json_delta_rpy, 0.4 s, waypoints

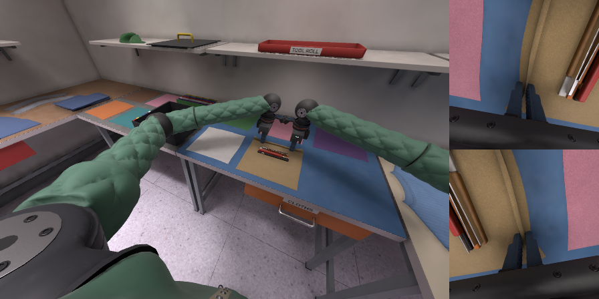R 807 -40 773, 0 0 -100, 100 -5 0, 8. L 812 110 774, 0 1 -100, -100 5 0, 8. Base. Camera 141 35 1267, 69 31 -66, 41 -91 0

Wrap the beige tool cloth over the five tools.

{"right": {"position": {"x": -5.6, "y": 0.0, "z": -2.5}, "rotation": {"roll": 0.0, "pitch": -0.1, "yaw": 0.0}, "grip": 0.05}, "left": {"position": {"x": -4.5, "y": -0.2, "z": -1.5}, "rotation": {"roll": -0.2, "pitch": 0.3, "yaw": 0.0}, "grip": 0.05}, "base": {"forward": 0.0, "left": 0.1, "turn_left": 0.0}}
